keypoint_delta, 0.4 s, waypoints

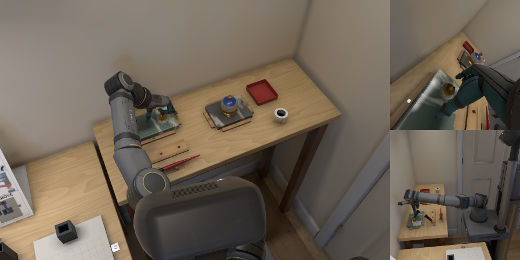R -123 901 734, 0 100 0, 95 -1 32, 56, tips 13 -8 104, 13 85 105, 5 36 61. Base. Camera 941, -1 80 60, 100 2 0

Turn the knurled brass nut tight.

R499500501513499484487499516t500504500i500494497m500500501 B500500500
